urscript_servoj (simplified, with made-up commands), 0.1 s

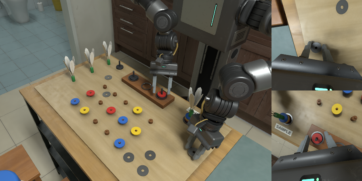R joints 107 -10 -112 104 -52 -13 -22, 461 121 67, 30 30 -91, 70 -71 0, 50. L joints 106 52 -123 102 -55 -3 -57, 561 389 33, 25 -7 -97, -26 -97 0, 36. Torso joints 616. Base. Camera 969 605 648, -47 -61 -64, -80 61 0
right: servoj([1.8596, -0.1748, -1.9619, 1.8163, -0.9157, -0.2352, -0.3790])
right: rq_move(138)
left: servoj([1.8482, 0.9103, -2.1528, 1.7718, -0.9635, -0.0448, -0.9973])
left: rq_move(172)
set_torso([0.616])
set_base([0.000, 0.000, 0.0000])

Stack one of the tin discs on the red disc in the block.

right: servoj([1.8533, -0.1503, -1.9690, 1.6757, -0.8947, -0.1506, -0.4913])
left: servoj([1.8610, 0.8281, -2.1137, 1.7856, -1.0085, -0.0370, -0.8999])
left: rq_move(181)
